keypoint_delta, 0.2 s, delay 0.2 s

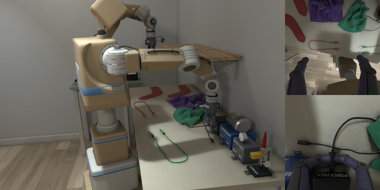R 332 545 1079, -1 100 0, -9 0 100, 4, tips 0 -11 127, 0 10 128. L 47 238 1406, 0 100 0, 34 0 -94, 126, tips 0 75 146, 0 -74 147. Base. Camera 581, -1 31 95, 100 5 0

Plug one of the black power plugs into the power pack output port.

R513499501501499505502499496t500520485i500469473 L499500501 B500500500
